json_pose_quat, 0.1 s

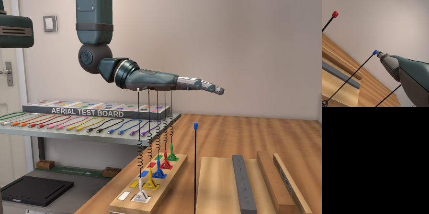R 99 -528 188, 2 -46 -89, 4 -89 46, 30, tips 55 104 74, 26 143 97, 4 153 102. Base. Camera -522 -756 342, 90 40 -19, 40 -92 -1
{"arm": {"position": [0.099, -0.528, 0.188], "rotation": [0.237, 0.971, 0.022, 0.004], "gripper": 0.030, "thumb": [0.055, 0.104, 0.074], "index": [0.026, 0.143, 0.097], "middle": [0.004, 0.153, 0.102]}, "base": [0.000, 0.000, 0.000]}

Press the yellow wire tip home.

{"arm": {"position": [0.099, -0.528, 0.205], "rotation": [0.243, 0.970, 0.022, 0.005]}}
